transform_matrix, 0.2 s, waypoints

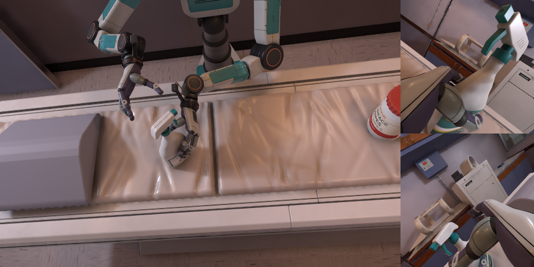R 526 -218 1048, 74 64 -22, 66 -75 3, 93, tips 15 -10 122, 21 103 119, 4 105 123, -12 105 120, -28 102 98. L 607 -163 897, 64 -72 -26, -76 -64 -9, 75, tips 15 -3 122, 21 -93 122, 3 -92 123, -13 -91 120, -28 -89 104. Camera 1008 32 1800, -43 -10 -90, 4 99 -13
right matrix: 0.140 0.659 0.739 0.526 0.167 -0.751 0.638 -0.218 0.976 0.034 -0.216 1.048; gripper: 0.093; thumb: 0.015 -0.010 0.122; index: 0.021 0.103 0.119; middle: 0.004 0.105 0.123; ring: -0.012 0.105 0.120; little: -0.028 0.102 0.098
left matrix: 0.103 -0.761 0.641 0.607 -0.260 -0.642 -0.721 -0.163 0.960 -0.093 -0.264 0.897; gripper: 0.075; thumb: 0.015 -0.003 0.122; index: 0.021 -0.093 0.122; middle: 0.003 -0.092 0.123; ring: -0.013 -0.091 0.120; little: -0.028 -0.089 0.104

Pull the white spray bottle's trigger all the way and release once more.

right matrix: 0.139 0.662 0.737 0.527 0.170 -0.749 0.641 -0.219 0.976 0.036 -0.216 1.047; little: -0.028 0.102 0.099
left matrix: 0.096 -0.760 0.643 0.598 -0.249 -0.643 -0.724 -0.152 0.964 -0.091 -0.251 0.897; gripper: 0.090; thumb: 0.015 0.006 0.122; index: 0.021 -0.102 0.120; middle: 0.004 -0.101 0.123; ring: -0.013 -0.100 0.119; little: -0.028 -0.099 0.100
